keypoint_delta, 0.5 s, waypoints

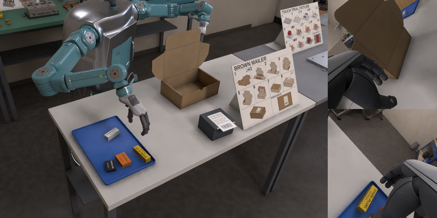R -57 779 919, 0 100 1, 68 0 -73, 74, tips 15 2 125, 21 91 126, 4 91 126. L 243 756 1623, -2 98 -17, 9 17 98, 36, tips 15 -21 125, 21 -72 126, 4 -72 125. Base. Camera 905, 4 60 80, 100 -6 0

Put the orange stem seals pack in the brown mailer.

R452540427509499513491499487t500500500i500500500m500500500 L500500500501501504500500495t500500500i500500500m500500500 B500500500
